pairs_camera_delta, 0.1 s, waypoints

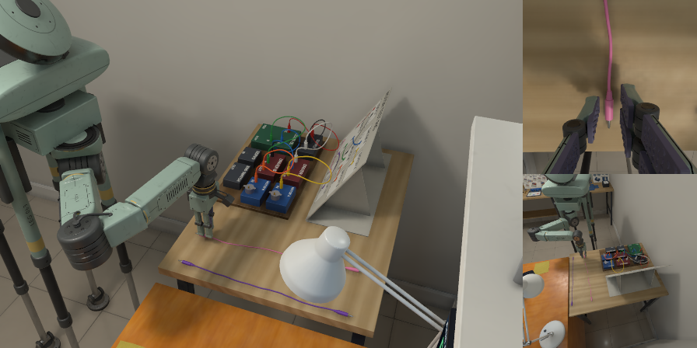R -155 154 1454, 0 79 61, -36 57 -74, 21. Base. Camera 1059, 0 -79 -61

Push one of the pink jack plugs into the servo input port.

position x=-1 y=+11 z=+10 rotation rx=+0.0 ry=+0.0 rz=+0.0 | base forward=+0 left=+0 turn_left=+0.0
